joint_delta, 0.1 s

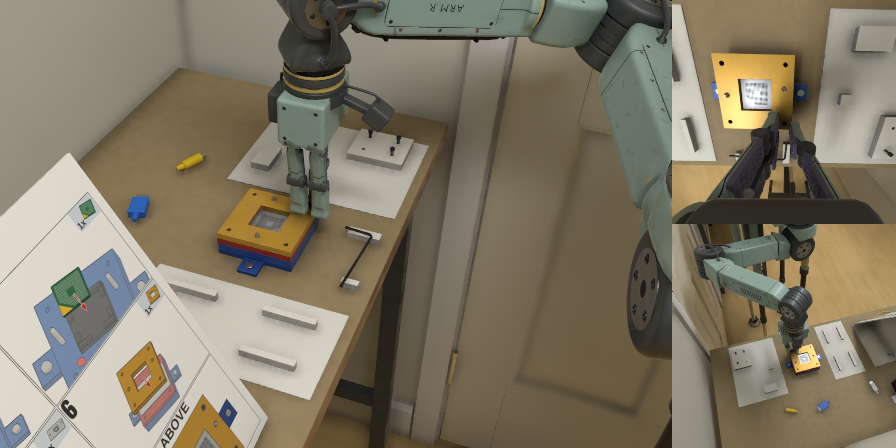R joints 92 99 -75 116 -75 99 -141, 578 -232 48, 0 0 -100, -22 -98 0, 13. Torso joints 546. Base. Camera 494 461 594, 6 -76 -64, -99 -10 3

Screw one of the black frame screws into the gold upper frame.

R497481511499487519317487 B500500500
